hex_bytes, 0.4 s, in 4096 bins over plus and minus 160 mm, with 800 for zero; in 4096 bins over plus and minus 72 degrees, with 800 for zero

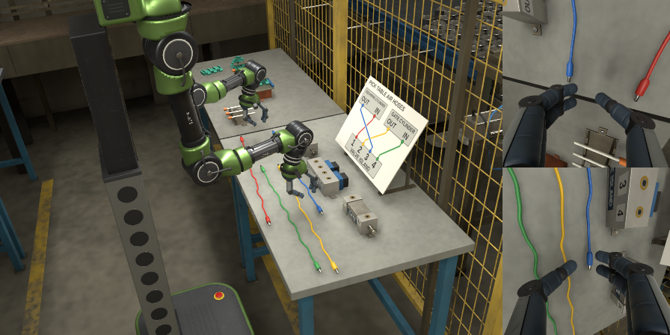R 103 1063 1466, 36 92 12, 88 -38 29, 27, tips 0 -22 145, 12 22 147, -12 22 147. L -60 1063 2025, 28 96 9, -92 29 -27, 26, tips 0 22 145, 12 -21 146, -12 -21 146. Base. Camera 2003, -5 54 84, 100 9 0

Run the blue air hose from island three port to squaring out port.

7F97F97F7800800800C9F8008008008008008008008008008068057F8800800800CA680080080080080080080080080094180E7AF
